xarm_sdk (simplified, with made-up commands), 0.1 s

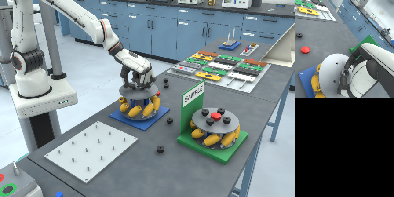R 541 361 116, 0 1 -100, 60 80 1, 12, tips 24 42 155, 25 87 157, 9 64 89, -15 61 79, -31 60 72. Camera 1399 -118 616, -75 45 -48, 53 85 -2
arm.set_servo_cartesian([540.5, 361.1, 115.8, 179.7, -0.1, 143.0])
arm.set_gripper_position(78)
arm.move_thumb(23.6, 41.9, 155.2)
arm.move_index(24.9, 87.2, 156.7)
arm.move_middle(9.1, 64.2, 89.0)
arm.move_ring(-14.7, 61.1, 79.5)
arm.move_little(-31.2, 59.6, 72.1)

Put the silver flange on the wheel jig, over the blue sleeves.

arm.set_servo_cartesian([540.9, 361.0, 112.8, 179.7, 0.4, 142.5])
arm.set_gripper_position(0)
arm.move_thumb(24.5, 51.8, 151.8)
arm.move_index(26.3, 77.5, 152.4)
arm.move_middle(9.1, 64.2, 88.9)
arm.move_ring(-15.0, 61.6, 79.1)
arm.move_little(-30.3, 59.1, 72.1)
